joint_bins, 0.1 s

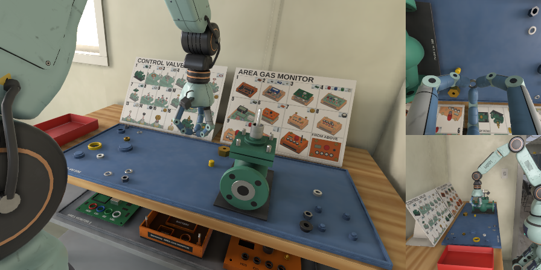R joints 4 17 109 1 46 -69, 441 -26 976, 0 1 -100, 42 91 1, 14, tips 0 -15 133, 12 7 133, -14 8 133. Torso joints 270. Base. Camera -106 -242 1238, 86 30 -41, 36 -93 6

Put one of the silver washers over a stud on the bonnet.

137 122 130 130 133 111 0 128 128 128 128 128 128 128 128 128 128 128 128 128
